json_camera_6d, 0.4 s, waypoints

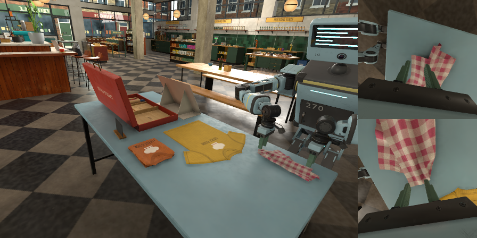R 473 149 1056, -4 91 40, -77 23 -60, 36. L 648 215 918, -4 91 41, -76 24 -60, 36. Base. Camera 588, 4 -91 -41
{"right": {"position": [0.473, 0.149, 1.056], "rotation": [0.642, 0.331, -0.692, -0.766, 0.233, -0.599], "gripper": 0.036}, "left": {"position": [0.648, 0.215, 0.918], "rotation": [0.646, 0.338, -0.684, -0.762, 0.238, -0.602], "gripper": 0.036}, "base": [0.000, 0.000, 0.000]}

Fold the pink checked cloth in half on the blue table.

{"right": {"position": [0.475, 0.159, 1.062], "rotation": [0.642, 0.338, -0.688, -0.766, 0.230, -0.601], "gripper": 0.031}, "left": {"position": [0.645, 0.230, 0.921], "rotation": [0.647, 0.334, -0.686, -0.762, 0.232, -0.605], "gripper": 0.033}, "base": [0.000, 0.000, 0.000]}
